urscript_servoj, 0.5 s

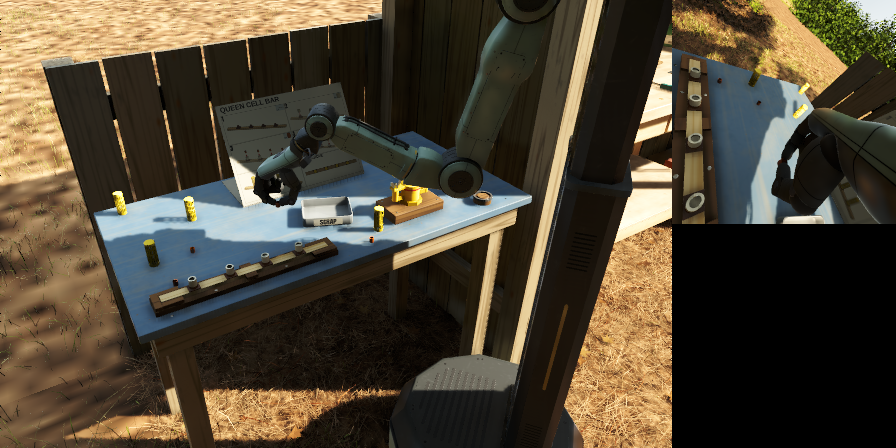R joints -13 7 109 -6 -79 7, 598 123 948, 0 -1 -100, 100 10 0, 0, tips 22 41 128, 25 67 130, 8 53 78, -14 50 70. Torso joints 751. Base. Camera -4 1171 1641, 33 -78 -53, -93 -38 -2
servoj([-0.2350, 0.1176, 1.8980, -0.0963, -1.3807, 0.1219])
rq_move(255)
set_thumb([0.022, 0.041, 0.128])
set_index([0.025, 0.067, 0.130])
set_middle([0.008, 0.053, 0.078])
set_ring([-0.014, 0.050, 0.070])
set_torso([0.751])
set_base([0.000, 0.000, 0.0000])

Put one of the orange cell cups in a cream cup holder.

servoj([-0.4013, 0.2801, 1.6707, -0.0661, -1.3042, 0.1004])
rq_move(254)
set_thumb([0.023, 0.044, 0.127])
set_index([0.025, 0.064, 0.128])
set_base([0.000, 0.000, -0.0005])
